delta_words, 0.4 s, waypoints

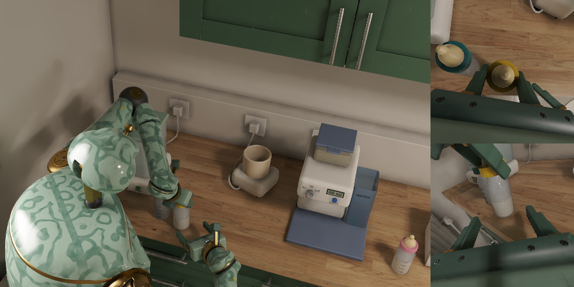R -14 1277 1169, -47 24 85, 88 0 48, 84. L -53 1218 1241, 24 82 52, 90 1 -44, 50. Camera 2249, 3 62 78, 100 -4 0

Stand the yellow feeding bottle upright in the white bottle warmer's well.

R right 0 L right 66 up 126 away 53 tipaway 0 close 10
